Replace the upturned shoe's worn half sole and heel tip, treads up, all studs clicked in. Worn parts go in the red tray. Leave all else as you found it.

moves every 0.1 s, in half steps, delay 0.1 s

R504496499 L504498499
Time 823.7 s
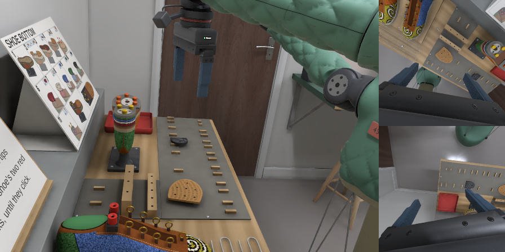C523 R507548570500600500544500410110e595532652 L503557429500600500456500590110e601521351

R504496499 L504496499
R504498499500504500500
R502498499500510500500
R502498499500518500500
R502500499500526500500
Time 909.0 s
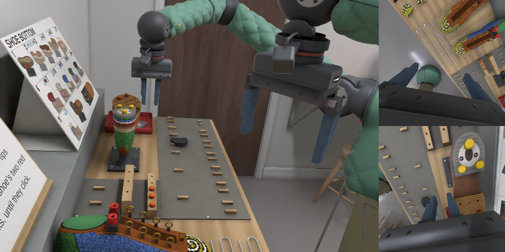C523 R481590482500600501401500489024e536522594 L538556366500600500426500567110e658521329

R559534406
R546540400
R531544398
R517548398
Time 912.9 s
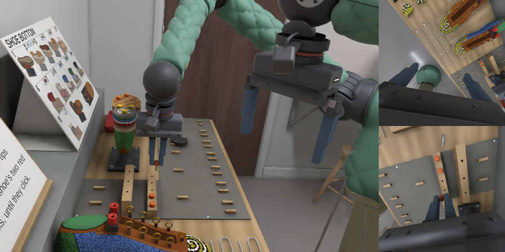C523 R488608443500600499401500489012e524508561 L538556366500600500426500568110e658520329

R496440594
R492444595
R484446597
R478448599
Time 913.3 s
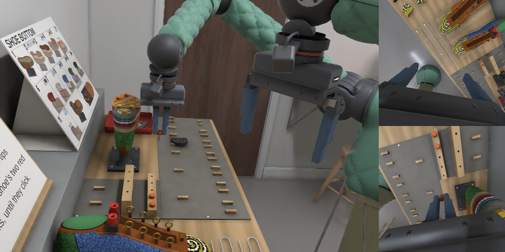C523 R487596462500600499401500489012e530517583 L538557366500600500426500567110e658521329

R470450599
R465454597
R459460597
R452464595
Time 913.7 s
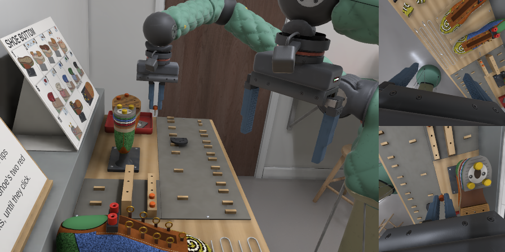C523 R480587482500600499401500489012e536528599 L538556366500600500426500567110e658521329

R447470592
R441476592e515510521
R445492578e505510511
R454508560e499510504
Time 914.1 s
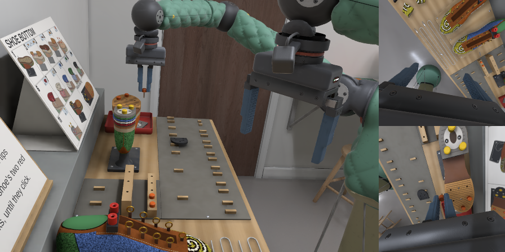C523 R468582501500600499401500489012e541531606 L538557366500600500426500567110e658521328

R475522533e489518497
R490526514e486518494
R501516502
hold
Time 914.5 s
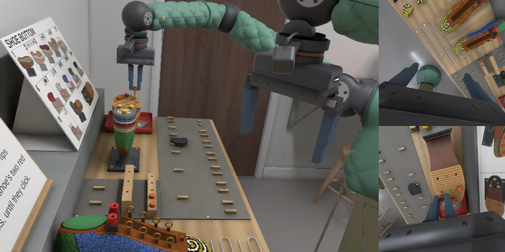C523 R463586506500600500401500489012e541533607 L538556366500600500426500567110e658521328

R504496501
hold
hold
hold
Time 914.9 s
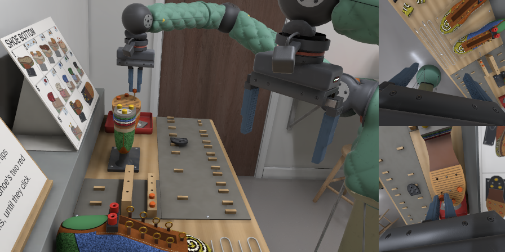C523 R463587506500600500401500489012e541533607 L538556366500600500426500567110e658521328

R504500501
R504504501
R504506501
R504508501
R504508501
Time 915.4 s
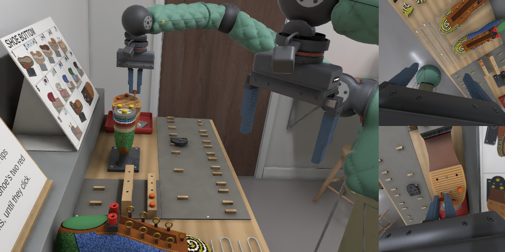C523 R463588506500600500401500489012e541533607 L538556366500600500426500567110e658521328

R503508501
R503506501
hold
hold
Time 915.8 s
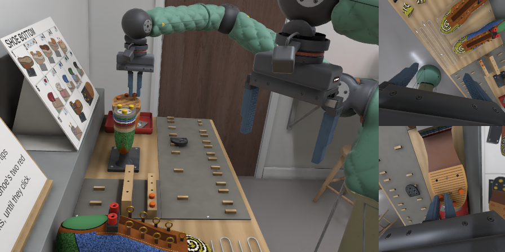C523 R463591506500600500401500489012e541534607 L538556366500600500426500567110e658521328

hold
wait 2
R506494500
hold
hold
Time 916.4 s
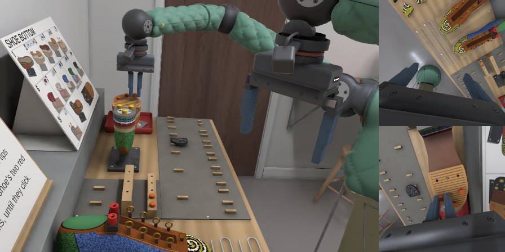C523 R463590506500600500401500489012e541534607 L538556366500600500426500567110e658521328

hold
R503508501
R503518501
R503520501
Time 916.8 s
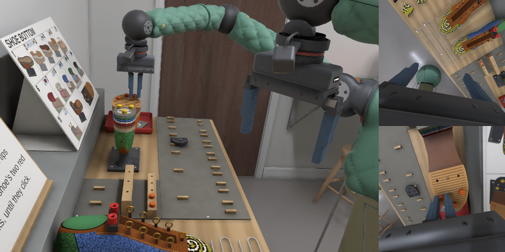C523 R463593506500600500401500489012e541534607 L538556366500600500426500567110e658521328

R504516501
R504514501
hold
R504504501
